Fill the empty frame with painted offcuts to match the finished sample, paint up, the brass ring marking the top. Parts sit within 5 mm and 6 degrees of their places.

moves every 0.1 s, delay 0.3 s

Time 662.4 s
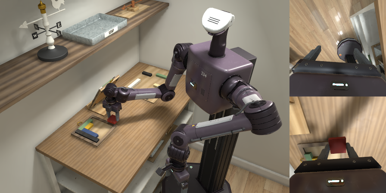C537 R452774556501600500586499450054e535738578 L534748419500600500455500590110e594636405

R464503494
R481501500
R494500502
hold
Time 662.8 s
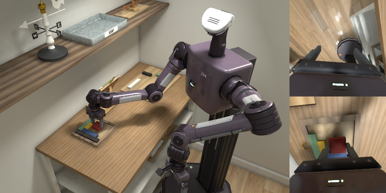C537 R427776543501600500586499450054e515729564 L534749419500600500455500589110e594636405

hold
hold
hold
R500499501
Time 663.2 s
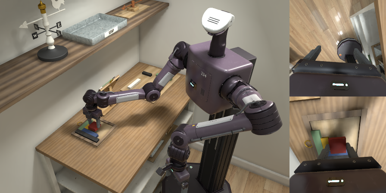C537 R424777543500600500586500450054e511726562 L534748419500600500455500589110e594636404

R500500501
R500503501
R500505501
R500507501
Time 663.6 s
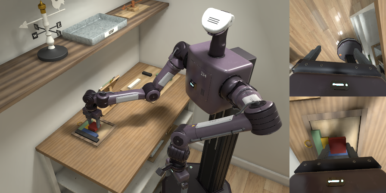C537 R424777543500600500586500450054e511726562 L534748419500600500455500589110e594636404

R500508501
R501507501
R500504500
R498502500
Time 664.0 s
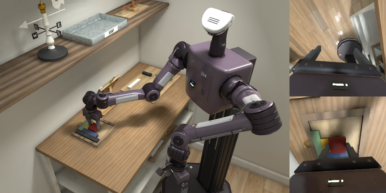C537 R423780544500600500586500450054e511725561 L534748419500600500455500589110e594636404

R497499500
R498499500
R499499499500500501510
R499499500500500501509
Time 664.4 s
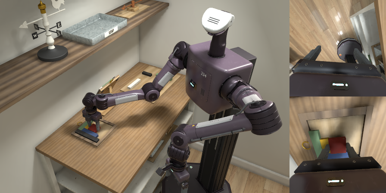C537 R422782543501600500586500450054e510725560 L534748419500600500455500590110e594636404

hold
hold
R500499500
hold
